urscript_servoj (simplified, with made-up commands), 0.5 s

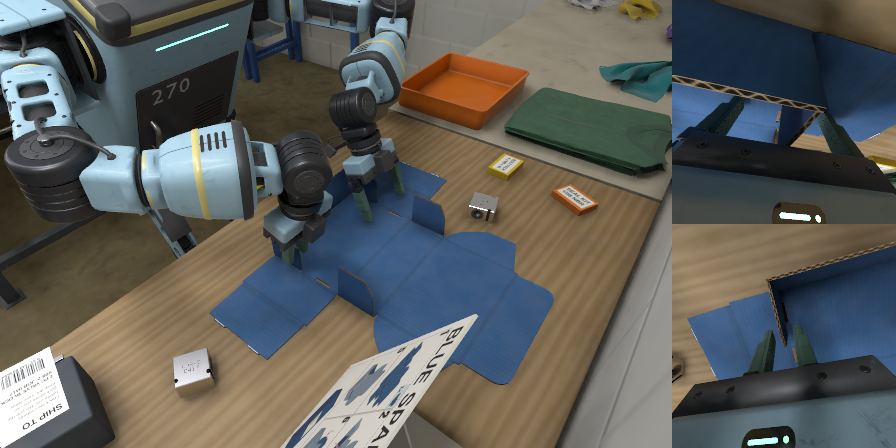R joints 112 25 -92 80 -84 92 -125, 533 -135 54, -22 0 -98, 1 100 0, 26. L joints 112 29 -101 102 -121 73 -99, 555 108 17, 39 0 -92, -1 100 0, 105. Torso joints 389. Base. Camera 937 -479 595, -49 55 -68, 77 64 -4
right: servoj([1.9601, 0.4431, -1.6011, 1.3918, -1.4692, 1.6082, -2.1852])
right: rq_move(195)
left: servoj([1.9576, 0.5039, -1.7710, 1.7833, -2.1183, 1.2660, -1.7227])
left: rq_move(12)
set_torso([0.389])
set_base([0.000, 0.000, 0.0000])

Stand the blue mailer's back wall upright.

right: servoj([2.0243, 0.3876, -1.5770, 1.2623, -1.4954, 1.6357, -2.2626])
right: rq_move(165)
left: servoj([1.9342, 0.4809, -1.7945, 1.7512, -2.1333, 1.2615, -1.7226])
left: rq_move(10)
